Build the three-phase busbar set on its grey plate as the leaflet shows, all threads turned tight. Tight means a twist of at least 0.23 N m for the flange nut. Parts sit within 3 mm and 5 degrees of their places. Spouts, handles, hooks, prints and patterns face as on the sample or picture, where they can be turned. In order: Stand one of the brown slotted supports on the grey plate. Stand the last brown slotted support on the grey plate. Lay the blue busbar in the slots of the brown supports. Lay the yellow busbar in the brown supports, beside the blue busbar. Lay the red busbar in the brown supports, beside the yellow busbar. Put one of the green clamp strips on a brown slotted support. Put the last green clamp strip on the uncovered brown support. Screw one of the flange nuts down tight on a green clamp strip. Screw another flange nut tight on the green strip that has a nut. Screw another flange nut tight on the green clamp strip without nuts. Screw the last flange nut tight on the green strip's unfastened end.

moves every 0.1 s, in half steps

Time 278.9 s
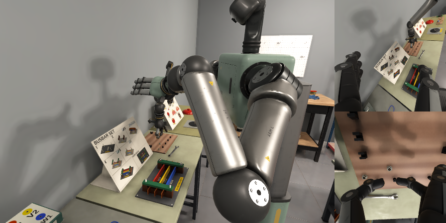C517 R481659588500600500528500596023t500479629i523599632m500520631r477601631e539539587 L485540435460537584588542523126t500576645i523426647m500426647r477426647e535563325

R504536500
R503520499
R501506498
Ri500504496
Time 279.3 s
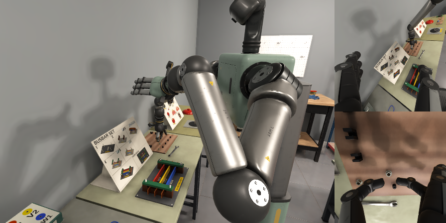C517 R482665588500600500527500596023t500479629i523598633m500520631r477601631e537542585 L485540435460537584588542523126t500576645i523426647m500426647r477426647e535563325

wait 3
Ri500504496
R502496497
hold
hold
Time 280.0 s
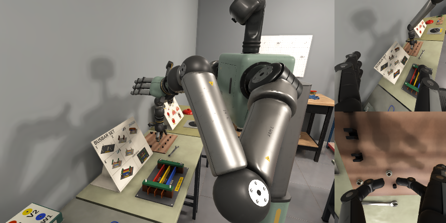C517 R481665588500600500527500596023t500479629i523598633m500520631r477601631e537542585 L485540435460537584588542523126t500576645i523426647m500426647r477426647e535563325

Ri500504496
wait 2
R502502497
R502508497i500504496
R502510497
R502510497
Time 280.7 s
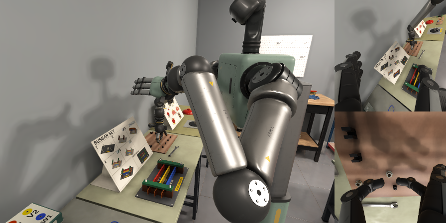C517 R481667587500600500527500596023t500479629i523597634m500520631r477601631e536543585 L485540435460537584588542523126t500576645i523426647m500426647r477426647e535563325

R502508497
R502508497
R504508498i500504496
R504508498498500499500
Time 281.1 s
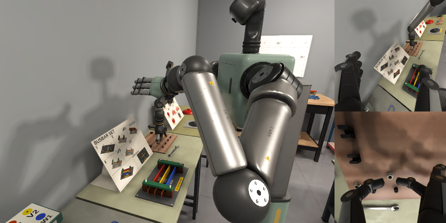C517 R481669587500600500527500596023t500479629i523597634m500520631r477601631e535544584 L485540435460537584588542523126t500576645i523426647m500426647r477426647e535563325

R501510498
R501510498
R501508498
R503508499i500504497
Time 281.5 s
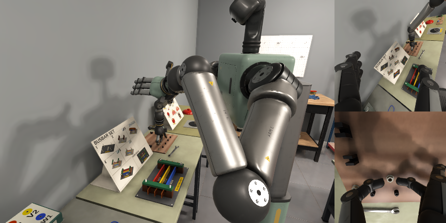C517 R481672587500600499527500596023t500479629i523597634m500520631r477601631e534546583 L485540435460537584588542523126t500576645i523426647m500426647r477426647e535563325

R504506498
R504504498
R501504498i500503497
R501504498i500503497
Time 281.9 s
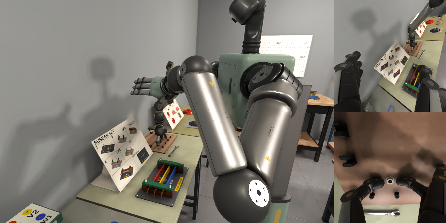C517 R482673587500600500527500596023t500479629i523600632m500519631r477601631e533547582 L485540435460537584588542523126t500576645i523426647m500426647r477426647e535563325

R501498498i500503497
Ri500504496m500501500
hold
R503498499i500505496
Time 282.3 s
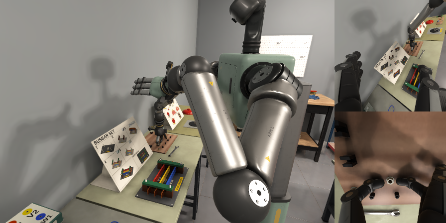C517 R481673587500600500527500596023t500479629i523600631m500520630r477601631e533547582 L485540435460537584588542523126t500576645i523426647m500426647r477426647e535563325

Ri500505495
Rt500499500i500505495
Rt500502500i500501499m500498500r500502498
Rt500505500i500499501m500495500
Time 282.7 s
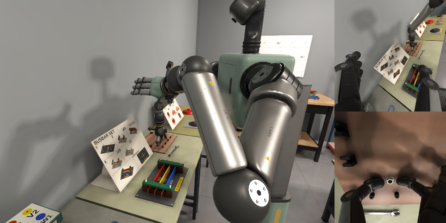C517 R482673587500600500527500596023t500479629i523605627m500520630r477601631e533547582 L485540435460537584588542523126t500576645i523426647m500426647r477426647e535563325

hold
Rm500495500r500502498
Rt500503500m500495500
Rt500503500m500495500
